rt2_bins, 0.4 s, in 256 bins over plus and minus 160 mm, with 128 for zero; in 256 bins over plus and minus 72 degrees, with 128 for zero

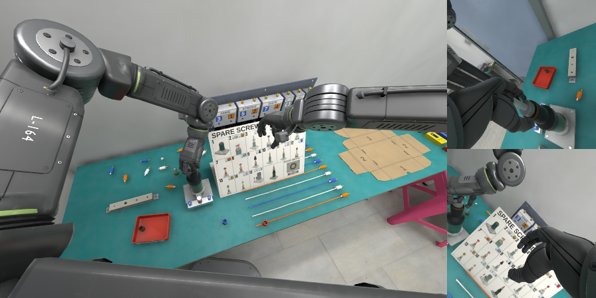R 461 -101 332, 0 0 -100, 86 50 0, 40, tips 12 13 105, 20 66 105, 5 65 105, -8 34 56, -18 33 50. L 423 137 218, 0 0 -100, 94 -33 0, 35, tips 12 -15 105, 20 -63 106, 5 -63 106, -8 -34 55, -18 -33 50. Base. Head 4 52. Camera 129 4 701, 61 5 -79, 8 -100 0

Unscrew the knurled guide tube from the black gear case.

0 128 129 128 128 128 128 129 128 128 128 128 128 128 128 128 128 128 128 128 128 128 128 128 130 128 128 128 131 181 128 122 128 128 133 128 128 133 128 128 128 128 128 128 128 128 128 128 128 128
